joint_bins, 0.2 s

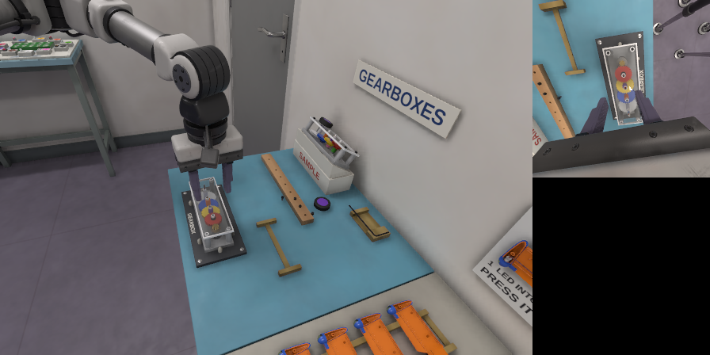R joints -23 95 97 124 90 81 25, 551 -250 88, 0 0 -100, -81 59 0, 48. Torso joints 639. Base. Camera 241 -512 444, 70 33 -63, 47 -88 5

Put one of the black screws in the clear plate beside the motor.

133 127 128 118 127 128 106 43 128 128 128 128
